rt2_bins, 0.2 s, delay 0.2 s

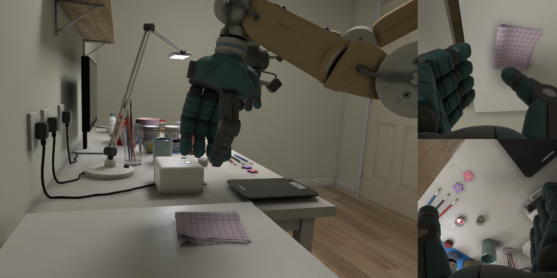R 661 -243 250, 0 0 -100, 0 100 0, 156, tips 0 -96 181, 43 93 184, 14 93 184, -14 93 184, -43 93 184. L 539 217 169, 9 14 -99, -71 70 4, 46, tips 0 37 181, 43 -35 184, 14 -35 184, -14 -35 184, -43 -35 184. Camera 251 748 276, 48 -87 -14, -87 -49 5

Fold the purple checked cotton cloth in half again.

1 128 128 128 128 128 128 0 128 128 128 128 128 128 128 128 128 128 128 128 128 128 128 128 128 128 128 128 128 181 128 128 128 128 128 128 128 128 128 128 128 128 128 128 128
